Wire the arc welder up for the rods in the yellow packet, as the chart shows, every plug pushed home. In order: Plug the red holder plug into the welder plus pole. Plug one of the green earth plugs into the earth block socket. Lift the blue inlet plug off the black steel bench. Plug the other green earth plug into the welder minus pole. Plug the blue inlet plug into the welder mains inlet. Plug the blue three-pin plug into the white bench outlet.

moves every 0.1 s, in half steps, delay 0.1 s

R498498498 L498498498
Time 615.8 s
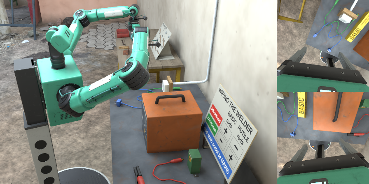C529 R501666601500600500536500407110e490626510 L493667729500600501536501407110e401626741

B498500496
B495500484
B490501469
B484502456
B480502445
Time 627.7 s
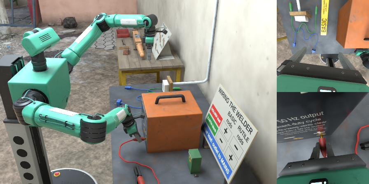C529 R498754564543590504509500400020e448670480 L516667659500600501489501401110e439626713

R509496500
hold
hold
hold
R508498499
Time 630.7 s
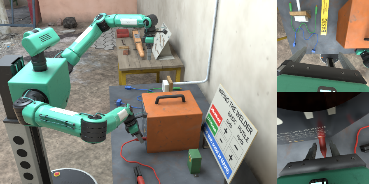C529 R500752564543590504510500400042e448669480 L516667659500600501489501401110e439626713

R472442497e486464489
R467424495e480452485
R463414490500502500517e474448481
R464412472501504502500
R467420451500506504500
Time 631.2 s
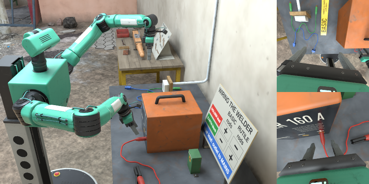C529 R491731561543590503508500400059e441657474 L516667659500600501489501401110e439626712

R470426432500508504500
R472430423500510504500
R472432416500512504500
R473432416500512504500
R472432418499510507500e427482449
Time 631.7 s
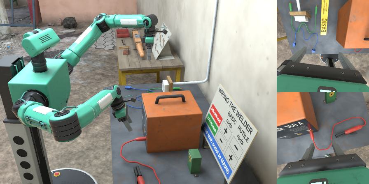C529 R484712540539592500499500400059e422650457 L516667659500600501489501401110e439626712

R472434418499510507500
R475434419500510504500
R477438423500510504500
R480450439500508504500
R486466458499506503500
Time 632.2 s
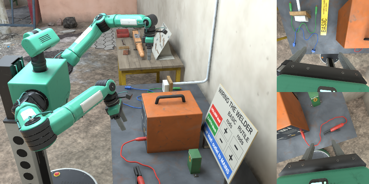C529 R477695520535594497491501400059e404650446 L516667659500600501489501401110e440626712

R493482479499504503500
R498492495
hold
hold
hold
hold
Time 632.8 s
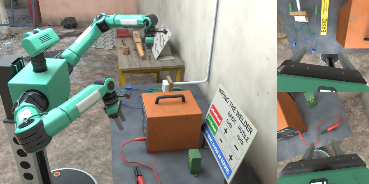C529 R477693517534594496489500401059e402650445 L516667659500600501489501401110e440626712

hold
R496500502
hold
R498498501
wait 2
R498494501e502490504 L498494501
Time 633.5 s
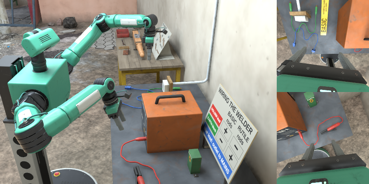C529 R477693517534594496489500401059e402650445 L516667659500600501489501401110e440626712

R498482501e502478504 L498482501e505484496
R496466502e503466501 L496466500e505468496
R496454500e503458503 L496452500e505460496
R497446499e503456503 L496446502e504458494
R498450501e505458502 L498450501e504458494
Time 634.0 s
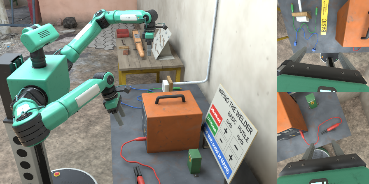C529 R477683517534594496489500401059e402640446 L516657659500600501489501401110e439618712

R498460501e505460502 L498458501e505460496
R498460501e505460502 L498460501e505460496
R498462501e503460501 L498464501e505462498
R498472501e504464500 L496472502e504466500
hold
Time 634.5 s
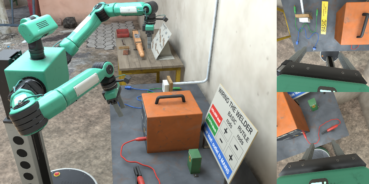C529 R477673517534594496489500401059e402629446 L516647659500600501489501401110e439607712

hold
hold
L499496498
R496496500
hold
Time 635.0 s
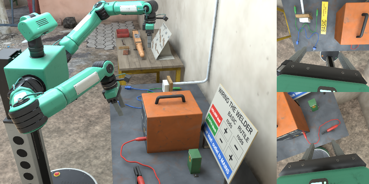C529 R477673517534594496489500401059e402629446 L516647659500600501489501401110e440606712

B500506501
B501515504
B501524507
B501533510
B502542512
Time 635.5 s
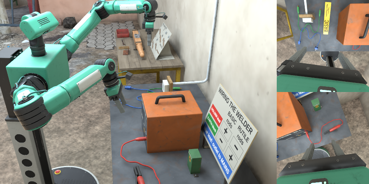C529 R480674529534594497491501400059e407629457 L516647671500600501492501400110e439606724

B502548514
B502554516
B502560518
B502565519
B502566519
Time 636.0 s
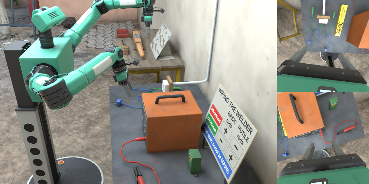C529 R488674568534594500497500400059e419629491 L515646713500600501498501400110e434606760

B502567520
B502567520
B502565519
B502561518
B502558518
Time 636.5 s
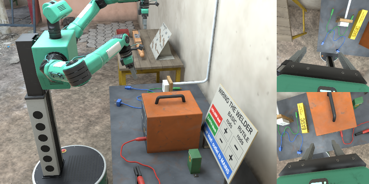C529 R494673615534594502505500400059e431629532 L510647761500600501505501400110e426606802

B502551515
B502546513
B502538511
B501528509
B501519506
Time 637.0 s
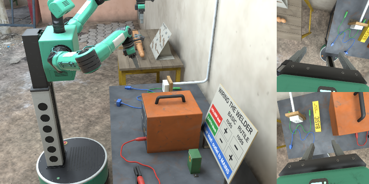C529 R496673646534594503510500400059e437629559 L505647793500600500510500401110e419606828

B500510503
hold
hold
hold
hold
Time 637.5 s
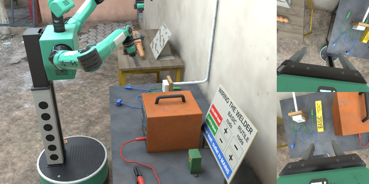C529 R496673648534594504510500401059e438629562 L504646794500600501511501401110e418606831

hold
hold
hold
hold
R504504501500500500479 L495506495500494498460
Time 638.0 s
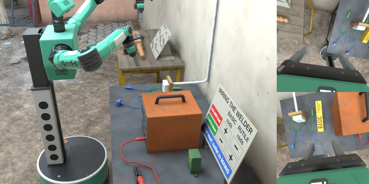C529 R496673648534594504510500401059e438629562 L504647795500600501511501401110e418606831

R511512506 L494518491502484498460
R520522510502498500500 L493530487502476498460
R527528513 L492540481501468496474
R531532512502498500500 L491544477501464494500
R531532514502498500500 L489544478501464494500
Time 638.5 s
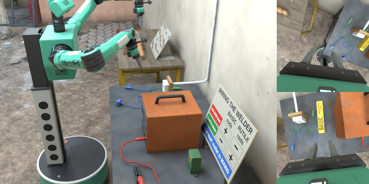C529 R502680651533594505511501401038e442631565 L503656790504600502534501406058e417607832

R531532514502496500500 L487546478503464495500e503498495
R531532514 L489546478503464495500e510506498
R531532512502498498500 L489544478503464495500e515518503
R531532512502498500500 L490544480503464495500e515514501
R531532514502498500500 L490544480503464495500e515504493
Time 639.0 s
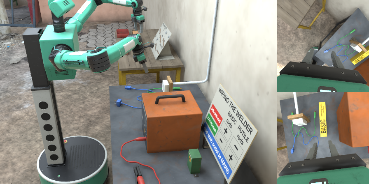C529 R512689654533594507514503401038e448634569 L501669784507599507564501424058e419609833

R531532514502498500500 L487544478503462495500e516502488
R531530512502498500500 L488544480504464497500e521516494
R531532512502496498500 L490544480504464497500e527522494
R531532514502496498500 L490544480505464497500
R531532514502498500500 L488546480505464497500
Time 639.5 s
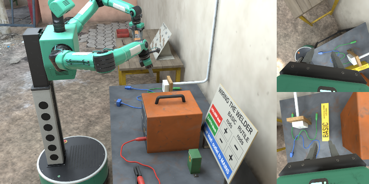C529 R521699658533594509516504401038e454638574 L499682779507599514587501451058e424612831

R529532512502498500500 L487546478505464497500
R529530512502498500500 L487544478505464497500e531514481
R531532514502498500500 L486542481506464499500e534526487
R532532516 L488544480506464499500
R531532514502498500500 L490544480506464499500
